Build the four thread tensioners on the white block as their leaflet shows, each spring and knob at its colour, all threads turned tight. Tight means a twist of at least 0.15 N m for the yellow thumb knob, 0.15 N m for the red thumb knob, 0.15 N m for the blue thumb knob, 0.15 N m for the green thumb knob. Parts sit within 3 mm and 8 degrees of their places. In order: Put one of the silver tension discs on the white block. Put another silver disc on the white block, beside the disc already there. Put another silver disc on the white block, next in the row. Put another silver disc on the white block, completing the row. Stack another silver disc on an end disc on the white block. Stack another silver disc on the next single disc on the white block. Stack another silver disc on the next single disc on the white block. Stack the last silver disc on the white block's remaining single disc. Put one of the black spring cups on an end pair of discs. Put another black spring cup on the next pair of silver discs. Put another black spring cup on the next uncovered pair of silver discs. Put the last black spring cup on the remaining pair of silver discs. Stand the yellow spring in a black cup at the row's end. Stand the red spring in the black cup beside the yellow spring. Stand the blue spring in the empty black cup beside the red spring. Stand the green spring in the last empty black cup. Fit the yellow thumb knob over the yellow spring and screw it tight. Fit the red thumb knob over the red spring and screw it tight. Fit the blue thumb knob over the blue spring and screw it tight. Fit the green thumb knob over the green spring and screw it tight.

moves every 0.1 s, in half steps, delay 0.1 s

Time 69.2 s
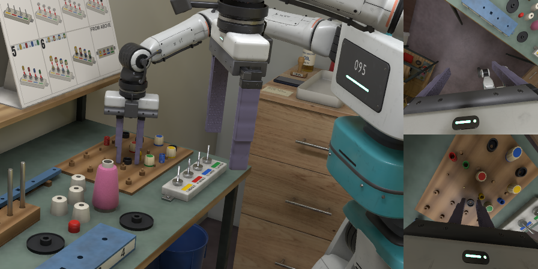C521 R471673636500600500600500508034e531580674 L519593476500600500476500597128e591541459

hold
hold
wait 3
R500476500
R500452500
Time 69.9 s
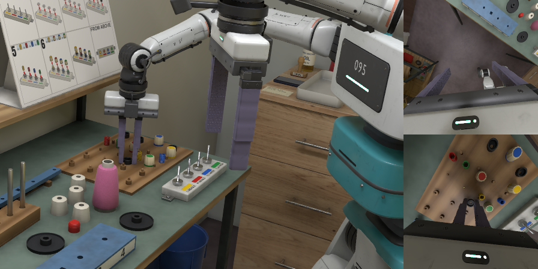C521 R471673636500600500600500508022e531580674 L519593476500600500476500597128e591541459

R501430498500498500500
R509422494500494500500
R529436474500474500500
R548458454501454498500
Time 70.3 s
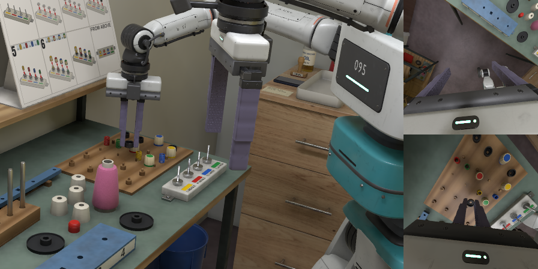C521 R473657635499600500599501513022e534574677 L519593476500600500476500597128e591541459

R563480440501442498500e504480501
R570494435500436497500
R574500432498434499500
R572502431498434499500
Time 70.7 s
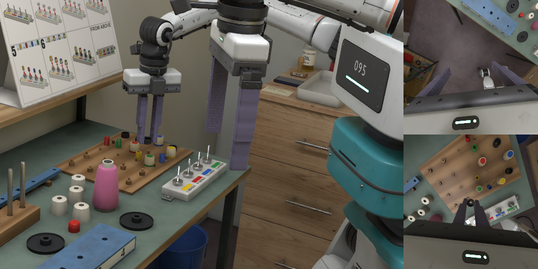C521 R485653623500600500587500549022e534571677 L519593476500600500476500597128e591541459

R571500433498436499500
R565502438501440498500
R548506454501454498500
R531510471498472499500
